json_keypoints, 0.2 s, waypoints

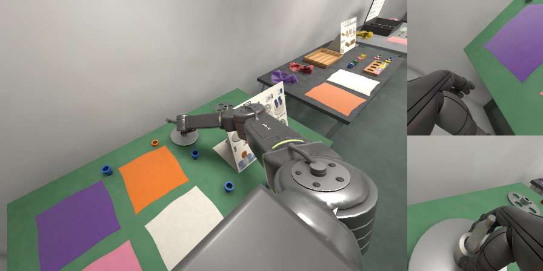R 644 -355 900, 28 14 -95, 47 -88 0, 30, tips 13 16 104, 21 59 105, 6 60 105, -9 36 47, -18 35 43. L 369 432 960, 0 0 -100, -100 0 0, 81, tips 13 10 103, 18 -89 104, 3 -90 105, -11 -90 102, -24 -88 86. Base. Head -40 48. Camera 114 -50 1528, 51 -43 -74, -64 -77 0
{"right": {"points": [609.9, -372.2, 1013.8, 631.9, -332.6, 899.9, 655.3, -377.0, 900.0], "thumb": [13.3, 16.4, 104.5], "index": [20.7, 58.6, 105.0], "middle": [5.9, 59.7, 105.3], "ring": [-8.7, 36.1, 46.9], "little": [-18.4, 34.8, 42.6]}, "left": {"points": [368.9, 432.7, 1080.1, 318.3, 432.5, 960.2, 418.9, 432.5, 960.0], "thumb": [12.6, 10.3, 103.3], "index": [17.7, -89.0, 104.3], "middle": [3.4, -89.5, 105.2], "ring": [-10.6, -90.1, 102.1], "little": [-23.7, -87.9, 85.7]}, "base": [0.0, 0.0, 0.000], "head": [-0.696, 0.839]}

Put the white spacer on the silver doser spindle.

{"right": {"points": [609.9, -372.2, 1014.0, 632.2, -333.1, 900.1, 655.1, -376.5, 900.2], "thumb": [13.3, 15.4, 104.5], "index": [20.7, 58.7, 105.0], "ring": [-9.0, 35.5, 46.7], "little": [-18.0, 34.9, 43.0]}, "left": {"points": [368.6, 432.7, 1080.1, 318.2, 432.6, 960.1, 418.8, 432.5, 960.1]}, "base": [-0.1, -0.1, 0.000]}
